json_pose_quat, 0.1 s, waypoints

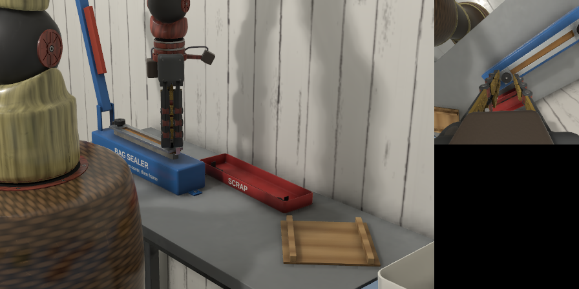R 418 237 110, 0 0 -100, 42 91 -1, 34. Camera -273 -989 576, 52 79 -33, 84 -55 0
{"arm": {"position": [0.418, 0.237, 0.110], "rotation": [0.001, -0.216, -0.976, 0.002], "gripper": 0.034}}

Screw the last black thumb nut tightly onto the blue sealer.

{"arm": {"rotation": [0.000, -0.020, -1.000, 0.002], "gripper": 0.017}}
